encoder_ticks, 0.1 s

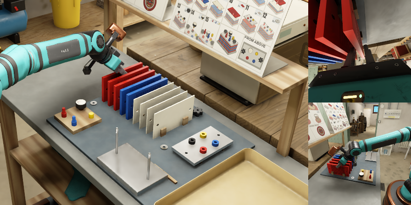R joints -17 6 99 -20 38 32, 825 177 118, 64 -3 -76, 5 100 0, 26. Base. Camera -331 -1087 1146, 60 56 -56, 71 -71 5
1859,2111,3177,1816,2485,2408,26,0,0,2048

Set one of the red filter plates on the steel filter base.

1859,2111,3177,1816,2485,2408,0,0,0,2048
